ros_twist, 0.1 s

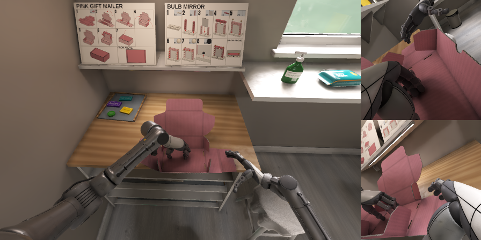R 493 -201 813, -3 93 -36, 100 4 0, 104, tips 6 -38 116, 25 142 112, 6 143 112, -11 140 111. L 579 34 778, 1 0 -100, -16 99 0, 58, tips 13 -14 134, 25 -89 135, 6 -88 135, -11 -89 132. Base. Head 2 45. Camera 133 1 1492, 71 3 -70, 4 -100 0

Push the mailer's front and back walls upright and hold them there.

right_twist: {linear: {x: 0.062, y: 0.042, z: 0.027}, angular: {x: 0.01, y: -0.18, z: 0.22}}
right_gripper: {position: 0.104}
right_thumb: {thumb_x: 0.002, thumb_y: 0.009, thumb_z: 0.006}
right_index: {index_x: -0.006, index_y: -0.024, index_z: 0.024}
right_middle: {middle_x: 0.002, middle_y: -0.021, middle_z: 0.027}
right_ring: {ring_x: 0.000, ring_y: -0.033, ring_z: 0.030}
left_twist: {linear: {x: 0.000, y: 0.000, z: 0.000}, angular: {x: 0.00, y: 0.00, z: 0.00}}
left_gripper: {position: 0.066}
left_thumb: {thumb_x: 0.000, thumb_y: 0.000, thumb_z: 0.000}
left_index: {index_x: 0.000, index_y: 0.000, index_z: 0.000}
left_middle: {middle_x: 0.000, middle_y: -0.011, middle_z: 0.000}
left_ring: {ring_x: 0.000, ring_y: 0.000, ring_z: 0.000}
cmd_vel: {linear: {x: 0.000, y: 0.000}, angular: {z: 0.00}}
head: {pan: 0.00, tilt: 0.00}
